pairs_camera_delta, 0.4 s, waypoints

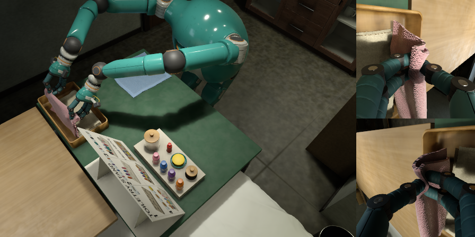R -575 -124 1195, -56 79 27, 49 4 87, 0, tips 0 4 142, 12 20 145, -12 18 145. L -442 -8 1144, -56 78 27, -49 -5 -87, 0, tips 0 11 146, 12 -5 147, -12 -5 148. Base. Camera 1057, 5 -58 -81

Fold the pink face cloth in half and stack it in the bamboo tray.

R: position x=+1 y=-3 z=-3 rotation rx=+0.5 ry=+0.4 rz=-0.3 thumb thumb_x=+0 thumb_y=+14 thumb_z=-9 index index_x=+0 index_y=-13 index_z=-5 middle middle_x=+0 middle_y=-11 middle_z=-4 | L: position x=+0 y=-3 z=-3 rotation rx=+0.5 ry=+0.3 rz=-0.2 thumb thumb_x=+0 thumb_y=-25 thumb_z=-13 index index_x=+0 index_y=+17 index_z=-9 middle middle_x=+0 middle_y=+20 middle_z=-10 | base forward=+0 left=+1 turn_left=+0.0
